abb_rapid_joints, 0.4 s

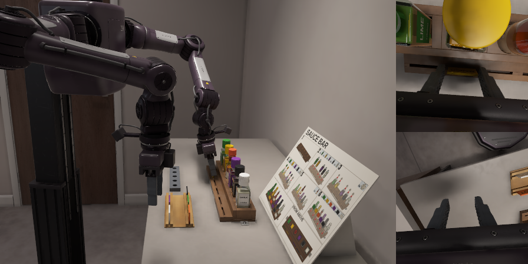R joints 97 88 -113 122 -76 -9 124, 336 -374 1056, 0 0 -100, 1 100 0, 44. L joints 81 34 -124 98 -48 -24 -19, 447 165 913, 21 4 -98, 17 -99 -1, 58. Torso joints 916. Base. Camera 502 -1122 1432, -9 96 -27, 99 10 3
T_ROB_R: MoveAbsJ [96.8,87.9,-113.1,121.9,-75.8,-8.5,123.5], vmax, fine, tool0;
T_ROB_R: g_MoveTo 43.6;
T_ROB_L: MoveAbsJ [81.2,33.8,-124.0,98.4,-48.3,-24.4,-18.9], vmax, fine, tool0;
T_ROB_L: g_MoveTo 57.7;
Set_torso [915.9];
Set_base [0.0,0.0,0.0];

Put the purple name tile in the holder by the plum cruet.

T_ROB_R: MoveAbsJ [96.8,87.9,-113.1,121.8,-75.8,-8.5,123.4], vmax, fine, tool0;
T_ROB_L: MoveAbsJ [84.9,31.8,-119.1,106.0,-58.5,-24.9,-8.8], vmax, fine, tool0;
Set_base [0.1,0.0,0.0];
